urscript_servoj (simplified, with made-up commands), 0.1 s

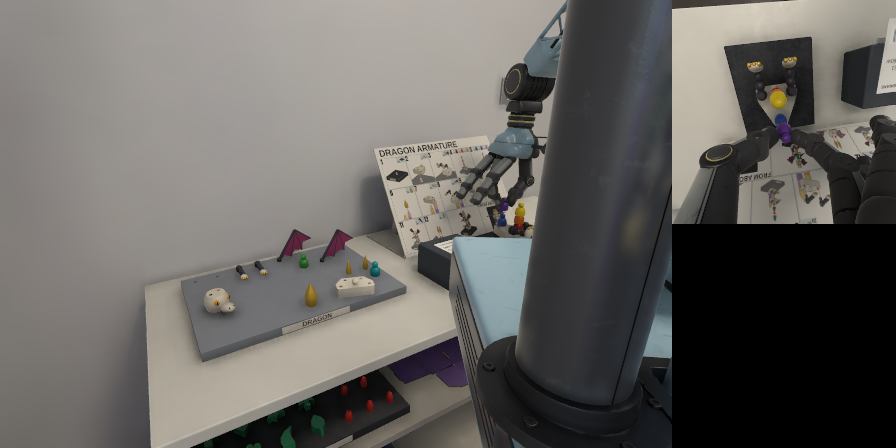R joints 23 43 33 98 -23 49 -99, 738 29 139, -5 9 -99, -47 88 11, 13, tips 0 -19 176, 30 114 165, 0 18 178, -30 113 166. Torso joints 516. Camera -233 291 409, 93 17 -34, 17 -98 -4
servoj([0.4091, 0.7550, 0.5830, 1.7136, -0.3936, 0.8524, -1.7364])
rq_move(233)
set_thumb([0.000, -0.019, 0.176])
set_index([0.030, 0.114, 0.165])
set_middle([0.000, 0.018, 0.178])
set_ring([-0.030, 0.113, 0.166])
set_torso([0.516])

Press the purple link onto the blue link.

servoj([0.4068, 0.7530, 0.5816, 1.7156, -0.3952, 0.8503, -1.7333])
rq_move(255)
set_thumb([0.000, -0.014, 0.174])
set_middle([0.000, 0.011, 0.175])
set_ring([-0.030, 0.114, 0.166])
